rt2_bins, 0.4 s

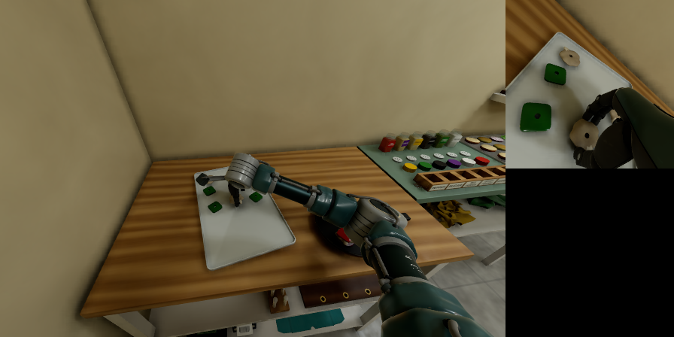R 604 -80 889, -1 0 -100, 100 -5 -1, 40, tips 15 19 124, 24 73 125, 6 74 125, -10 40 62, -21 39 56. Base. Head -14 37. Camera 138 -24 1374, 77 -19 -61, -25 -97 0

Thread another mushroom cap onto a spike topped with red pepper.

0 102 85 160 128 128 127 191 128 128 128 127 127 128 128 128 128 128 129 126 128 129 126 128 128 128 128 128
